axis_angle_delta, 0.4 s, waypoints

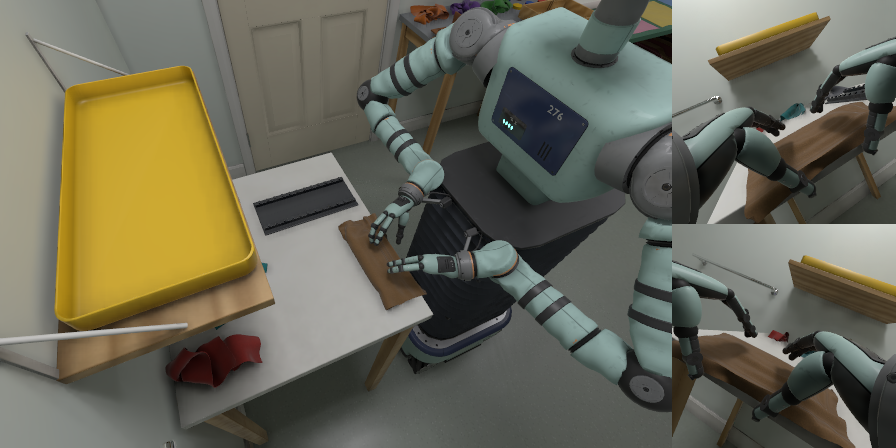R 357 -23 26, 46 48 -75, 84 5 55, 79, tips 12 -7 104, 18 85 105, 3 85 105. L 356 57 26, 46 -48 -75, -84 5 -55, 80, tips 13 7 104, 18 -85 105, 3 -85 106. Base. Camera 676 337 709, -26 -53 -80, -91 40 3

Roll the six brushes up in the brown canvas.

right position: 3.3 0.9 2.7; rotation: -0.47 0.88 0.05 24.5; gripper: 8.0; thumb: 0.0 0.0 0.0; index: 0.0 0.0 0.0; middle: 0.0 0.1 0.0
left position: 3.3 1.9 2.7; rotation: 0.46 0.89 -0.03 24.2; gripper: 8.0; thumb: 0.0 0.1 0.0; index: 0.0 0.0 0.0; middle: 0.0 -0.1 0.0
base: 0.0 0.0 0.0
